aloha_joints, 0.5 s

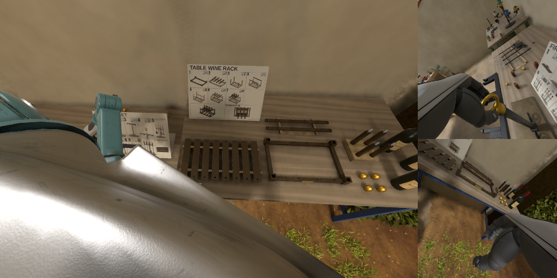R joints -63 37 8 104 18 -7 20, 100 -419 931, -1 0 -100, 100 -1 -1, 50, tips 15 14 125, 21 80 125, 4 79 125. L joints -2 10 48 94 -29 -100 88, 145 596 1006, 0 0 -100, 78 -62 0, 24, tips 15 -27 124, 21 -67 126, 4 -66 126. Torso joints 578. Base. Head 33 59. Camera 71 37 1619, 44 28 -85, 54 -84 0
[-0.035, 0.169, 0.839, 1.637, -0.508, -1.749, 1.538, 0.25, 0.015, -0.027, 0.124, 0.021, -0.067, 0.126, 0.004, -0.066, 0.126, -1.095, 0.646, 0.145, 1.818, 0.312, -0.117, 0.356, 0.52, 0.015, 0.014, 0.125, 0.021, 0.080, 0.125, 0.004, 0.079, 0.125, 0.578, 0.000, 0.000, 0.000, 0.572, 1.024]

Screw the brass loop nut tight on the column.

[-0.311, 0.201, 0.735, 1.808, -0.264, -1.513, 1.297, 0.01, 0.016, -0.045, 0.119, 0.021, -0.052, 0.122, 0.004, -0.058, 0.123, -1.093, 0.647, 0.144, 1.815, 0.312, -0.117, 0.356, 0.52, 0.015, 0.014, 0.125, 0.021, 0.080, 0.126, 0.004, 0.080, 0.125, 0.578, 0.000, 0.000, 0.000, 0.572, 1.024]
